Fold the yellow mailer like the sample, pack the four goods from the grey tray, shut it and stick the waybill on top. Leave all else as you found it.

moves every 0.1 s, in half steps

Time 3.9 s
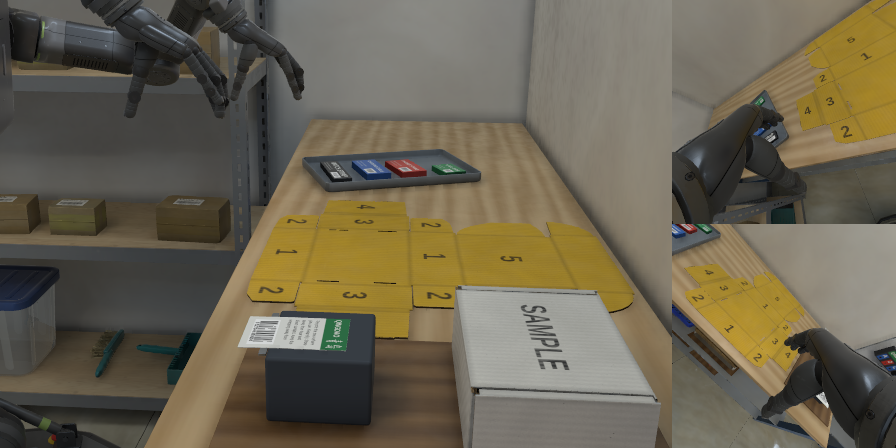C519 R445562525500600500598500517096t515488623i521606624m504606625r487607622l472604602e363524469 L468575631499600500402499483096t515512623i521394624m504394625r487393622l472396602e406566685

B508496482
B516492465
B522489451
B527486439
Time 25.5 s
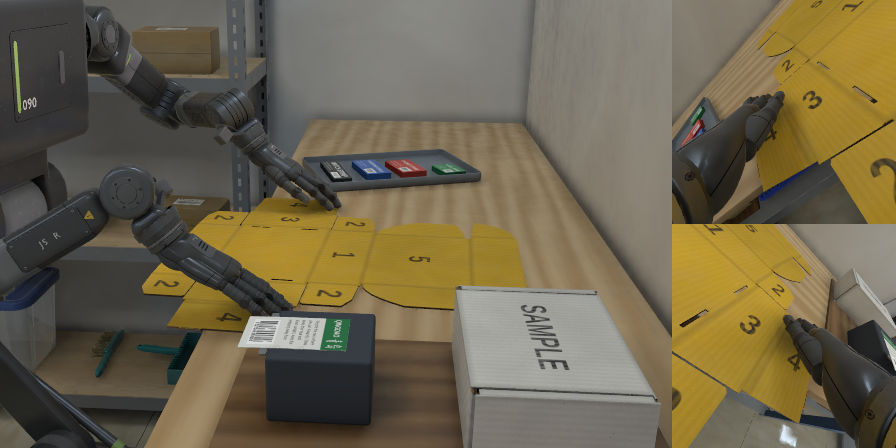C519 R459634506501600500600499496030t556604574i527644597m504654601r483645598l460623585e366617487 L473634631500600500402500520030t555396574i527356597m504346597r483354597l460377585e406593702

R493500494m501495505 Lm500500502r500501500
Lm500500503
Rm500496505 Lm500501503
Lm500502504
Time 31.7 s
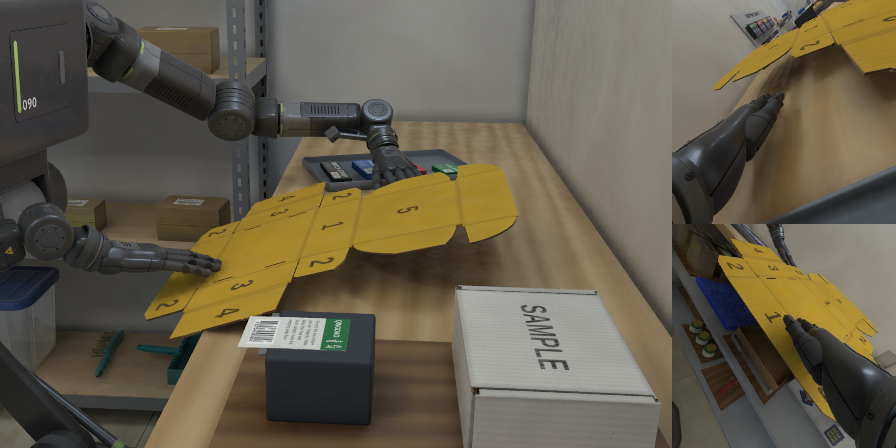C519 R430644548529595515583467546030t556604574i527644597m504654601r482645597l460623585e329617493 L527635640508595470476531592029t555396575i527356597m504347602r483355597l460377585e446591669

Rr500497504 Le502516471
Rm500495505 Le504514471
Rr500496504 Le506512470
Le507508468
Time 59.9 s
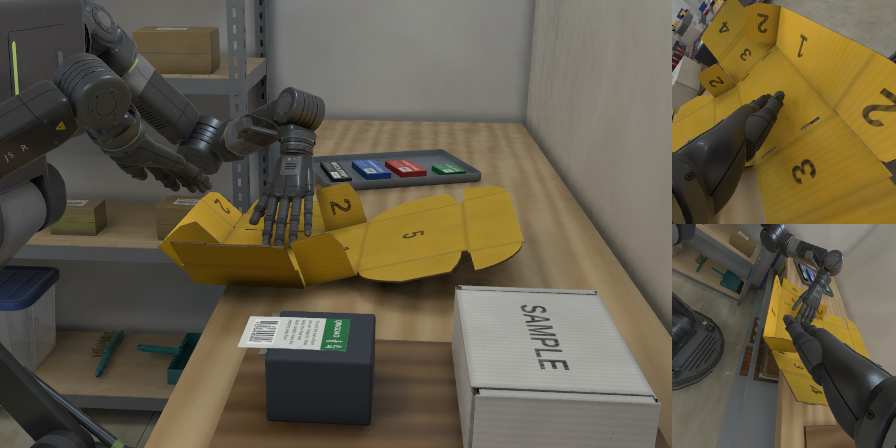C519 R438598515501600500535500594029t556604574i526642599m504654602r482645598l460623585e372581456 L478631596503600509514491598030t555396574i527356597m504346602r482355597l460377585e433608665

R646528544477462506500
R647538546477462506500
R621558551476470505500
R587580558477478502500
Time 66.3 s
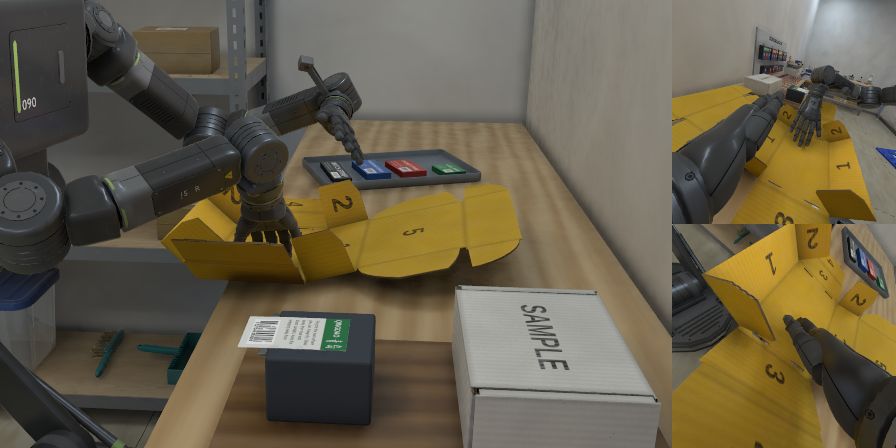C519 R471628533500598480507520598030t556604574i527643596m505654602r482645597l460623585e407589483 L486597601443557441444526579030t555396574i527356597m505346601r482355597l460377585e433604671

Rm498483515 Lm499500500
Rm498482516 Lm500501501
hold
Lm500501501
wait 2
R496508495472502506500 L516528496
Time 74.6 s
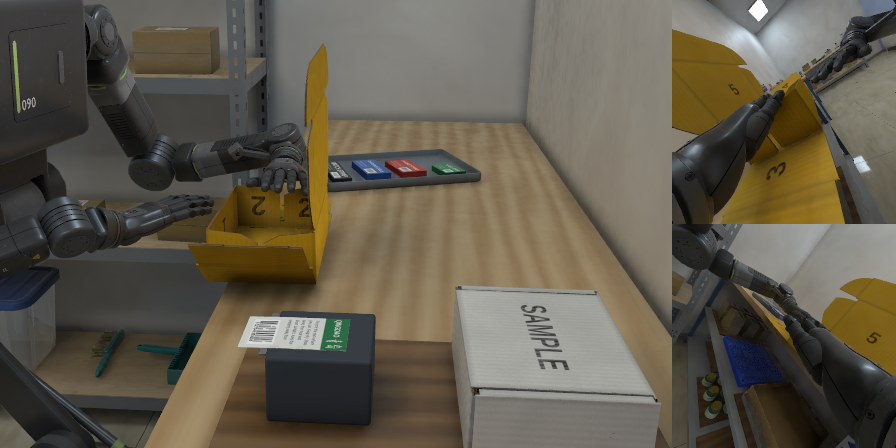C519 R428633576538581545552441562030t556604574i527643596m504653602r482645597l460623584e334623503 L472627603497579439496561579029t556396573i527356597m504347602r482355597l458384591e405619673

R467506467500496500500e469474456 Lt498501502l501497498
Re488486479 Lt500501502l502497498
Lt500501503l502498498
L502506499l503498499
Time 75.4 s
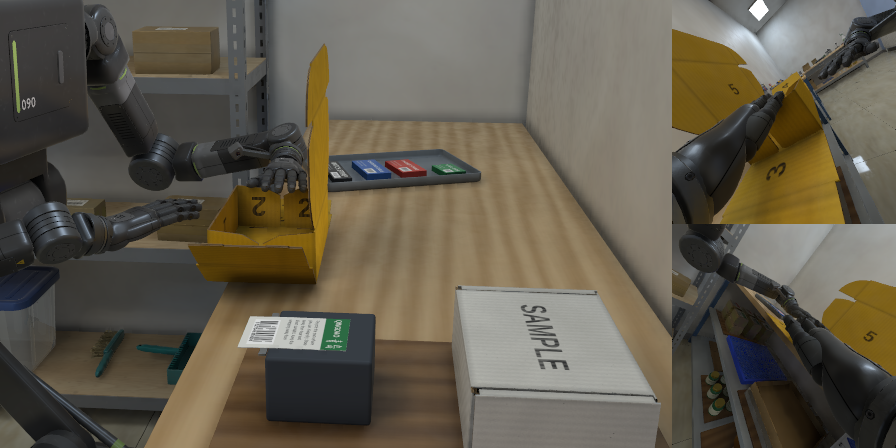C519 R425634573537581545551441563030t556604574i527643596m504653602r482645597l460623585e330620497 L472627603497579439496561579029t555396575i527356597m504347602r482355597l462379588e405619673

Rt503498501i499499502
Rt518481512i498492510m500494506r500498502 Ll499498497
Rt521452530i496477520m500483514r502489511l502497504 Lt501502502l499499498
Rt500424544i495468524m500468520r504476519l506491510 Ll499500498
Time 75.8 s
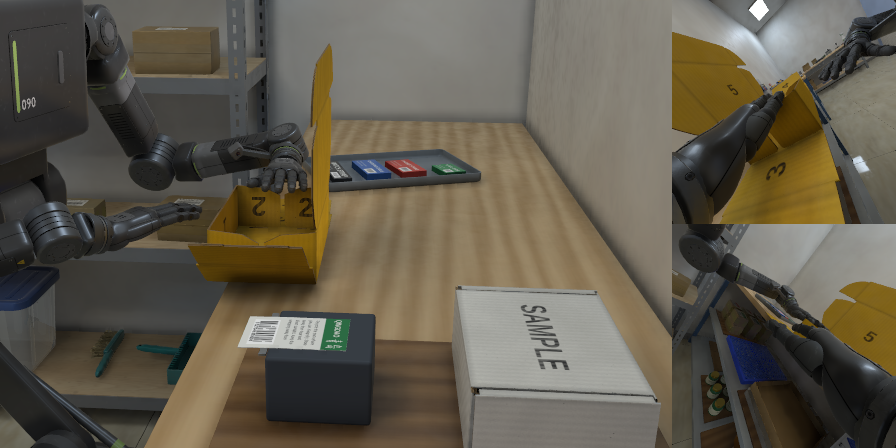C519 R425634573537581545551441563046t576575594i524629612m504642613r483638604l461621587e330620497 L472627603497579439496561579029t555396574i527356597m504347602r482355597l461377586e405619673

Rt457410539i496476515m500464515r504469519l508489512 Ll499500498
Rt445429522i498485508m500471509r503480511l508488511 Lt500501502l499500498
Rt456462505i499492503r502485506 Ll499500497
Rt480481497i500497501l503495504
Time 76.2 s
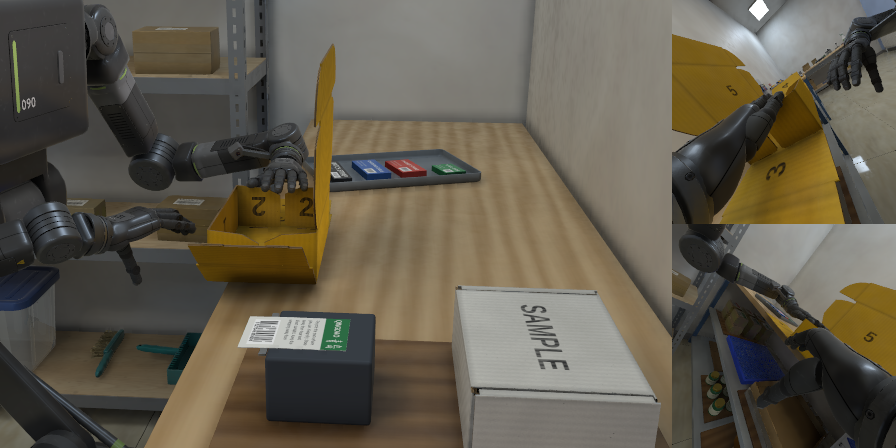C519 R425634573537581545551441563096t522494625i521606624m505608625r487610620l470608600e330620497 L472627603497579439496561579029t554396574i527356597m504347602r482355597l460377585e405619673

Rt491492497l502496503 Lt501501502l499501499
Rt494490497i500497501m499495500r500494501l502494504 Lt502502502l500500498
Rt498503501 Lt502502502
Rt501509502i500497501 Lt502502502l501500500
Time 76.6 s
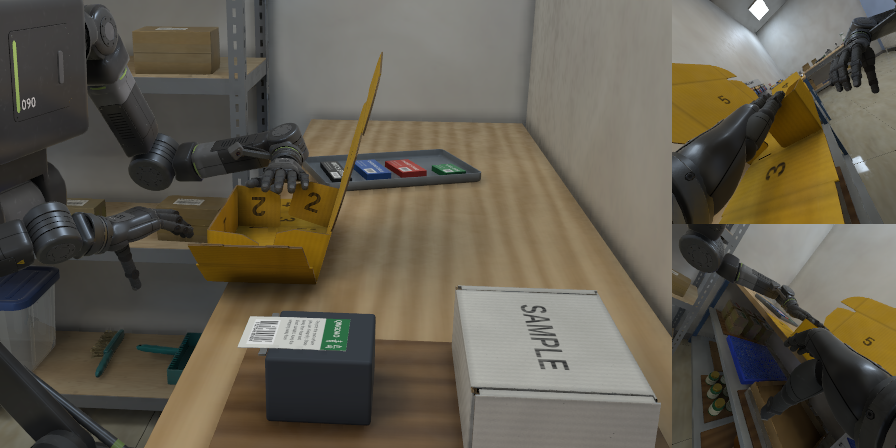C519 R425634573537581545551441563096t516488623i521603625m504603625r488603622l472602604e330620497 L472627603496579439496561579029t555396574i527356597m504347602r482355597l460377581e405619673

Rt503524505m500499500 Lt501502502l500500501
Rt503527504 Lt502502502l500501502
Ll500501503
Rt502516500
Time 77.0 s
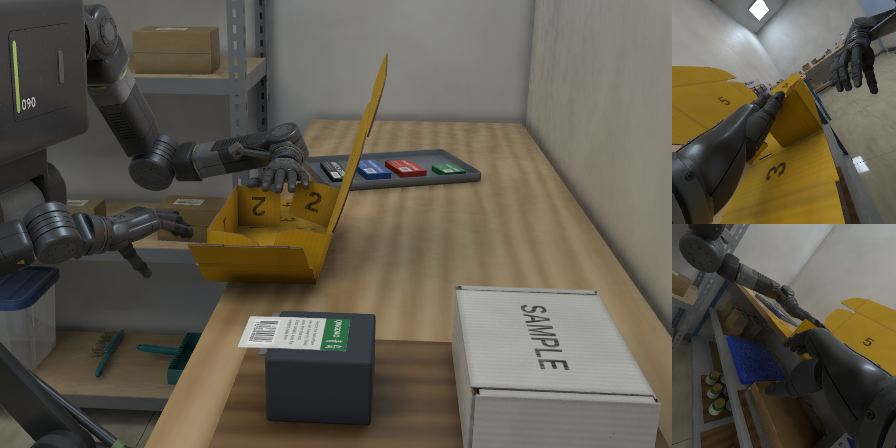C519 R425634573537581545551441563072t519516628i521602625m504603625r488603622l472601604e330620497 L472627603497579439496561579030t556396575i527356597m504347602r482355597l460375582e405619673

Rt501514498 Ll500502503
Rt501512498 Ll500503504
Rt501510498
Rt501506498
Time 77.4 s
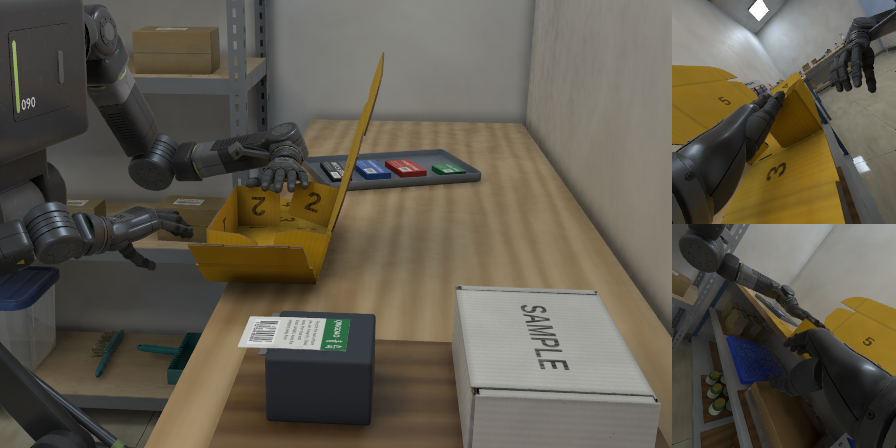C519 R425634573537581545551441563057t521530626i521602625m504603625r488603622l472601604e330620497 L472627603497579439496561579030t556396575i527356597m504347602r482355597l460376583e405619674

Lt501501501l500503504
hold
R502498493 Lt500501501l500502502
R505482449502496499500 Ll499503503
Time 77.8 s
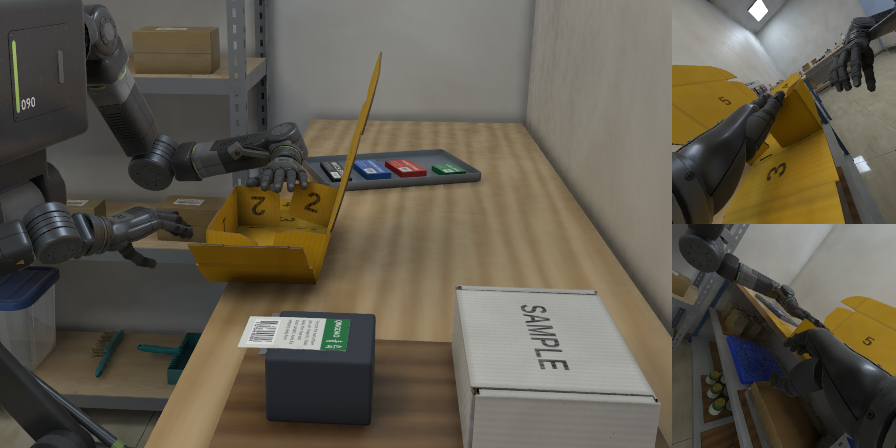C519 R425634572537581546551441563055t521533625i521602625m504603625r488603622l472601604e330620497 L472627603497579439497561579029t556396574i527356597m504347602r482355597l461377584e405619674

R506462395502490499500e517434377 Ll499503503
R511448355502488499500e518400346 Ll499503504
R512444347504488499500e504396373 Lt500501502
R514446346504488499500e491410412
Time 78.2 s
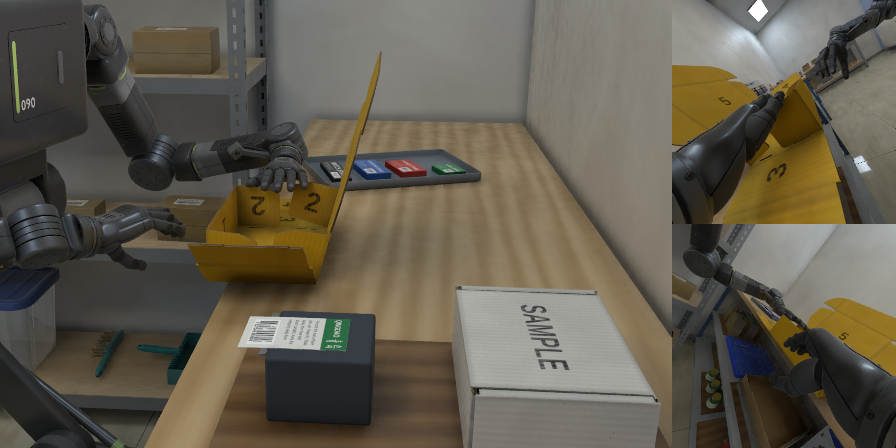C519 R427624547535580549545440566055t521533625i521602625m504603625r488603622l472601604e333605474 L472627602498579439497561579030t556396574i527356597m504347602r482355597l460377585e405619673

R513450348506488498500e486436450 Ll499502503
R516462347506488498500
R519476344509490497500 Ll499503503
R522488339509490495500 Lt501501501l499504505
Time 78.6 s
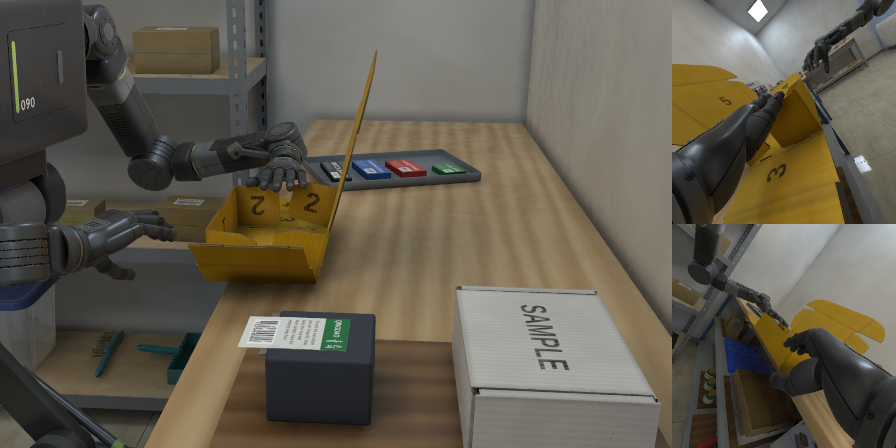C519 R430617518533577555539436566055t521533625i521602625m504603625r488603622l472601604e331596467 L472627602498579439497561579029t555396575i527356597m504347602r482355597l460377585e405619674

R527494341511490494500 Ll499504504
R544498354511490496500 Ll499502502
R568502377511488496500
R598504417509486497500 Ll498502502
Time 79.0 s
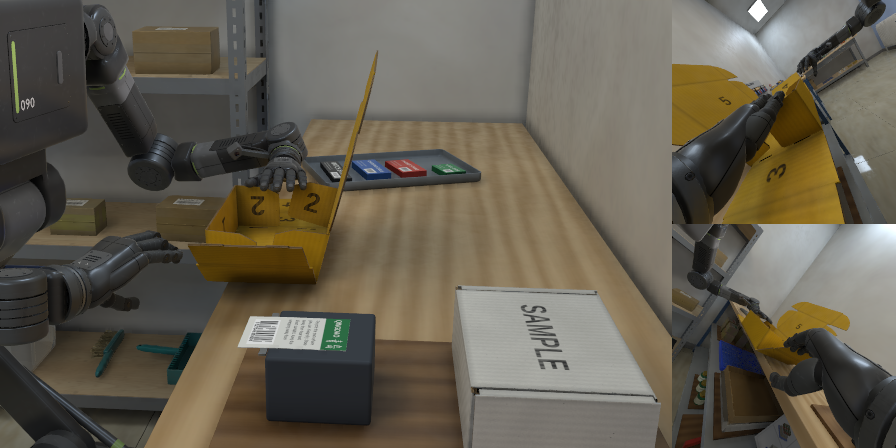C519 R439616492532571563532430564055t521533625i521602625m504603625r488603622l472601604e343598465 L472627602498579439497561579029t556396574i527356597m504347602r482355597l461377585e405619674

R621506458506484498500e662512507
R630506495504482501500e671502518
R627502515504482501500
R601496544506484498500
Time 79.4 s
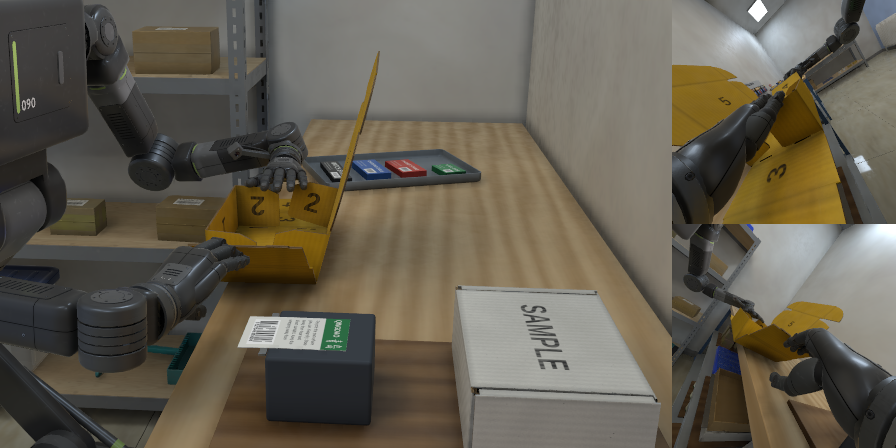C519 R462617490525568569524426563055t521533625i521602625m504603625r488603622l472601604e374599468 L472627602498579439497561579030t556396574i527356597m504347602r482355597l460377585e405619674

R573488567506486498500
R542478578508488497500 Ll499503503
R524470576508490497500 Lt499501501
R514466574509490497500
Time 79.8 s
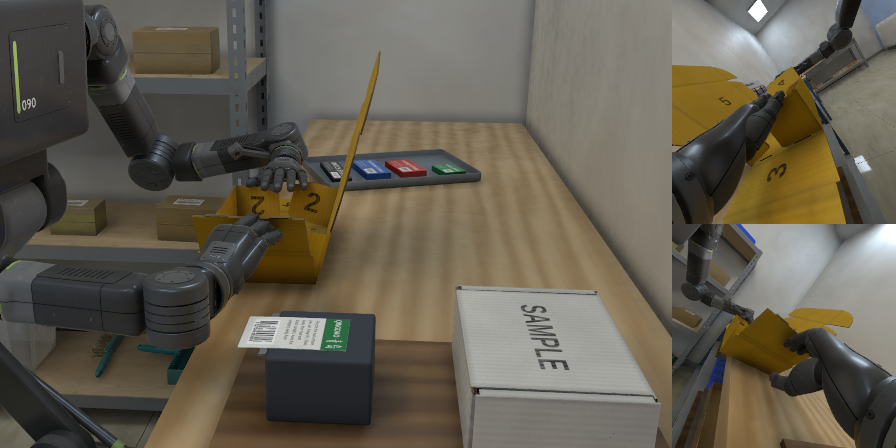C519 R469612504521564574517423561055t521533625i521602625m504602625r488603622l472601604e386600475 L472627602498579439497561579030t555396574i527356597m504347602r482355597l460377585e405619674

R510470573509490497500e511512517 Lt499500502
R510474575508490499500
R511480577506490498500 Lt498500502
R512488574504490499500i501498501 Lt500501501l498503503
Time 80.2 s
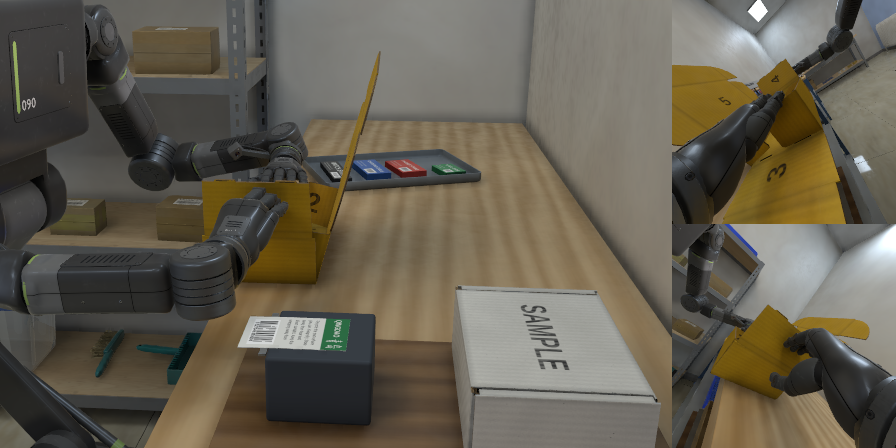C519 R471608518517560578512420559055t521533625i521602625m504602625r488603622l472601604e389602478 L472627602498579439497561579029t555396574i527356597m504347602r482355597l460377585e405619674

R513496570502490499500i501497501
R513502565498490501500
R513506564492492501500i500499500 Lt499501501
R512510555472492504500i499503499 Lt500501501l499503503
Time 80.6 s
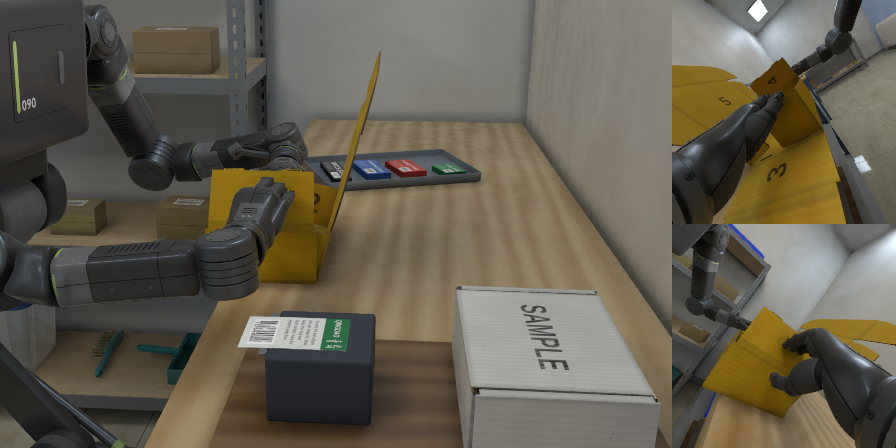C519 R473608531512562578509422561053t521533625i522599626m504602625r488603622l472601604e393604484 L472627602498579439497561579029t554396574i527356597m504347602r482355597l460378585e405619674

R508516544450492508500i498505498
R506518534433492510500i498504499m500501500e528452473 Lt500500502
R505522526426496508500i499502499m500502500 Lt499500502l499503504
R505522519426500502500i501500500m500502500 Lt498500502
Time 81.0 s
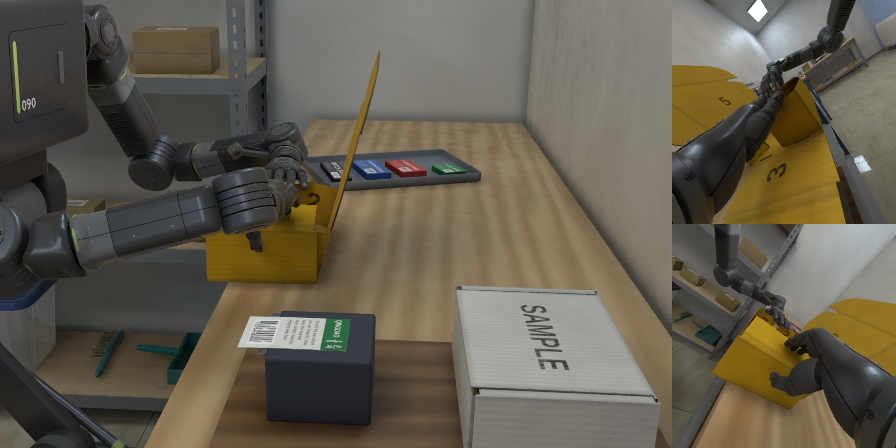C519 R473612536505589546509454588056t521533625i520604625m504604625r488603622l472601604e398597480 L472627602498579439497561579029t554396575i527356597m504347602r482355597l460377585e405619674

R504522518425502493500i501498501m500500501 Ll499502503
R504522516427502482500i503503499m501498502
R505518513435500473500i503506498m500497501 Lt499501500l499502502
R505512507455500476500i503504498m500495501 Ll500504504
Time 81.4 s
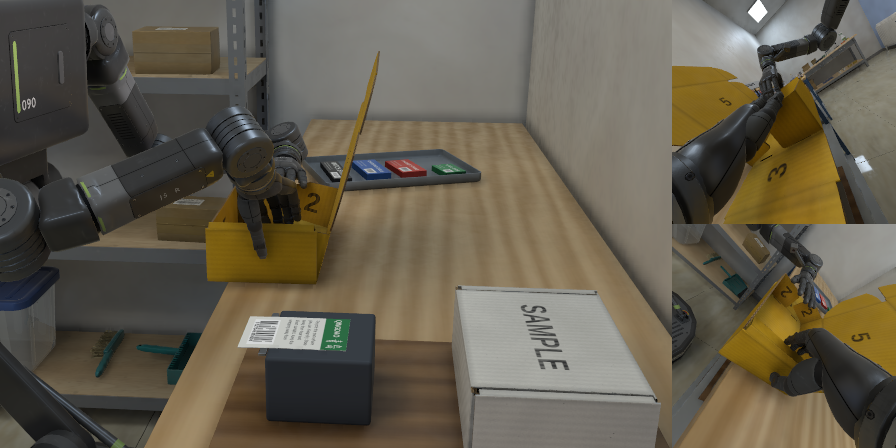C519 R475615537518598505506494600059t521533625i523608623m504605625r488603622l472601604e402590478 L472627603498579439497561579029t553396575i527356597m504347602r482355597l460376584e404619674

Ri501498500m500493500 Lt498500500
Ri499492502m500492500 Lt499500501
R502510495496500501500i497493502m500491500 Ll499503503
R502508495t500502500i495494502m499492501 Lt498500501
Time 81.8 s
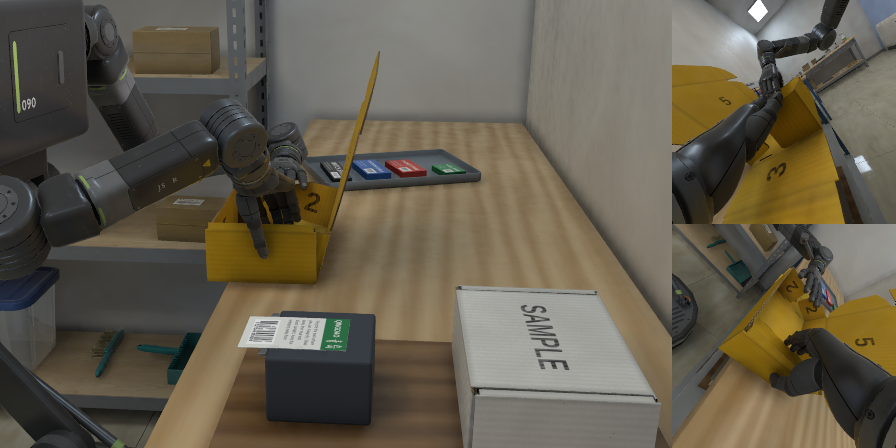C519 R475616538522598500506499600056t521532625i522605624m504601624r488603622l472601604e402589477 L472627603498579439497561579029t552395574i527356597m504347602r482355597l460378585e405619674

Rt499505499i495494502m499493502
Ri499489502m500487500r500492501l500490505 Lt498500501
Rt500505498i501488503m500486500r499486502l496489505
Ri502490502r497485502l497487505
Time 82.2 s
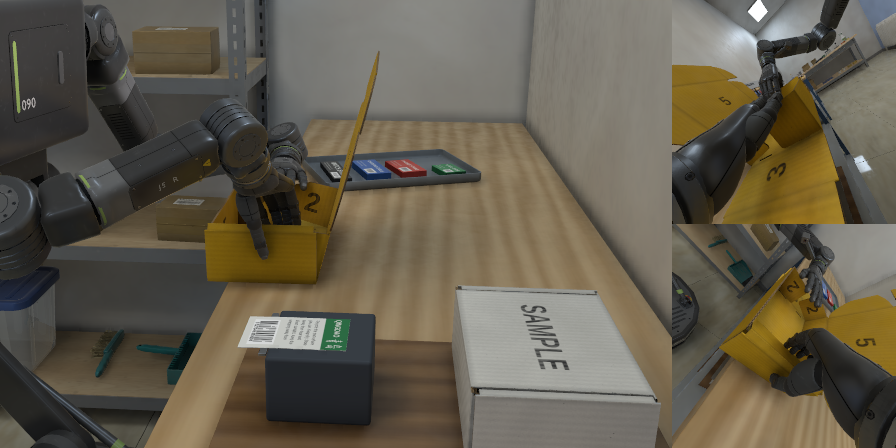C519 R475616537521598499506499600051t521532625i520600626m504596625r487593623l470592608e402589477 L472627603498579439497561579029t551395574i527356597m504347602r482355597l460378586e405619674

Rt500507498i501494501m500491500r498485501l498487504
Rr499486500l498487503 Lt498500501
Rt500508498i500496501m500492500r500486499l499487502
Rm500492500r500486499
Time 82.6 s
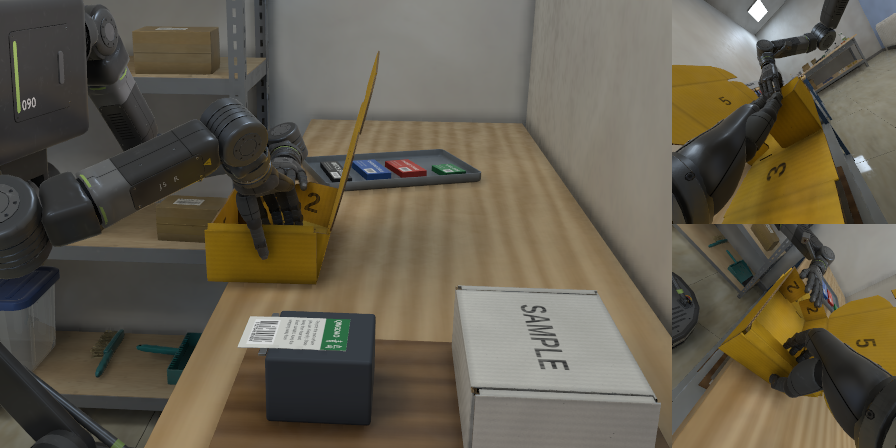C519 R475616538522598499506500600051t521531625i520598626m503594625r485586624l468576612e403589477 L472627603498579439497561579028t551395574i527356597m504347602r482355597l460378586e404619674

Rr500486499l501494500
Ri500496501r500486499l502495500 Lt499500501
hold
Lt498500501
hold
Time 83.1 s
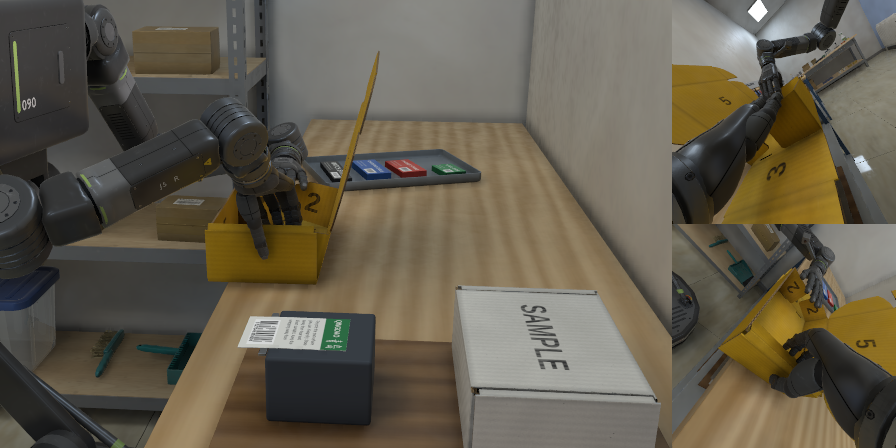C519 R475616538522598499505500600050t521530625i520597626m503592625r483584624l470570612e403589477 L472627603498579439497561579028t549395574i527356597m504347602r482355597l460378585e405619674

hold
R503512490511502513500t495504498i501499500m501498500r504507498l503522496 Lt499500501l500502503
R502518489519502523500t496517494i500492501m501494500l503523496
R502524489516502522500t497520493i500490502m501493500
R500528494504502511500t499512496i500493501m501493500r501498499 Lt499500500l500503503
